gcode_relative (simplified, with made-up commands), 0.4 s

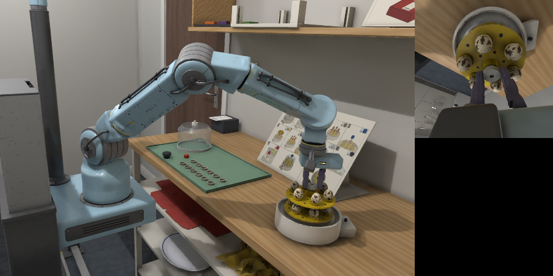R 479 -436 140, 0 0 -100, 78 -63 0, 26. Base. Camera -208 -975 514, 53 80 -30, 84 -54 4

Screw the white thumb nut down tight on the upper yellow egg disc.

G91 G1 X8.3 Y4.5 Z-0.1 A0.0 B0.0 C-41.3 S18.7
